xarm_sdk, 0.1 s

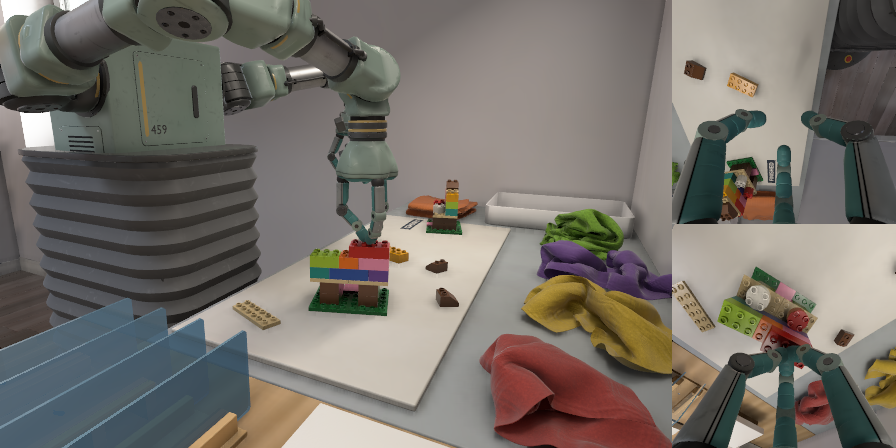R 495 7 135, 1 0 -100, 95 31 1, 0, tips 0 -2 144, 5 6 146, -5 6 146. L 351 280 189, 0 0 -100, -85 -53 0, 47, tips 0 31 147, 27 -16 146, -28 -16 147. Base. Camera 758 -608 317, -45 86 -24, 89 46 0
right.set_servo_cartesian([494.8, 6.6, 135.1, 179.6, 0.0, 108.1])
right.set_gripper_position(0)
right.move_thumb(0.0, -1.8, 144.0)
right.move_index(5.4, 6.5, 146.0)
right.move_middle(-4.9, 6.4, 146.2)
left.set_servo_cartesian([351.0, 279.7, 188.9, 179.9, -0.1, -58.2])
left.set_gripper_position(281)
left.move_thumb(0.0, 31.0, 147.0)
left.move_index(27.3, -15.9, 146.5)
left.move_middle(-27.6, -16.0, 146.8)
base.move(0.0, 0.0, 0.0)

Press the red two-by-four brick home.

right.set_servo_cartesian([493.6, 0.5, 145.3, 180.1, 0.1, 107.1])
right.set_gripper_position(138)
right.move_thumb(0.0, -23.8, 145.5)
right.move_index(23.0, 13.2, 145.8)
right.move_middle(-22.4, 13.1, 146.1)
left.set_servo_cartesian([363.9, 278.2, 178.8, 179.7, 0.0, -47.2])
left.set_gripper_position(282)
left.move_thumb(0.0, 30.5, 146.6)
left.move_index(27.8, -16.2, 146.5)
left.move_middle(-27.7, -16.1, 146.7)
base.move(0.2, 0.0, 0.0)
